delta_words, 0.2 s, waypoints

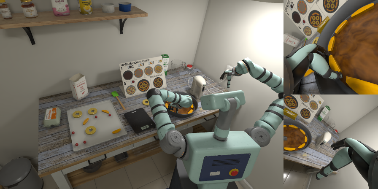R 577 622 936, 0 100 0, -9 0 100, 81, tips 13 -10 103, 18 89 104, 3 90 105. L 280 948 980, 0 100 0, 74 0 -67, 42, tips 13 -3 104, 13 -76 105, 6 -38 53. Base. Camera 964, 2 62 78, 100 -4 0

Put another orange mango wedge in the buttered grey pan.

R right 0 L right 0 open 7t500506500i500494500m500501503 B500500500
